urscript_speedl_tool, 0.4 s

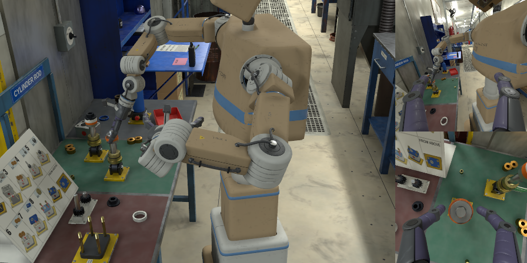R -366 828 1592, -45 89 -5, -11 0 99, 61, tips 0 -39 146, 0 39 146. L -84 529 1104, 9 7 99, 99 6 -9, 126, tips 0 75 146, 0 -74 147. Base. Camera 1013, -1 46 89, 100 3 0

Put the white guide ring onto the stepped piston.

speedl(in_tool([0.023, 0.000, -0.046, 0.00, 0.00, 0.00]), a=5) # right
rq_move(130) # right
set_thumb([0.000, 0.000, 0.000]) # right
set_index([0.000, 0.000, 0.000]) # right
speedl(in_tool([0.000, -0.001, 0.000, 0.00, 0.00, 0.00]), a=5) # left
rq_move(0) # left
set_thumb([0.000, 0.000, 0.000]) # left
set_index([0.000, 0.000, 0.000]) # left
set_base([0.000, 0.000, 0.000])
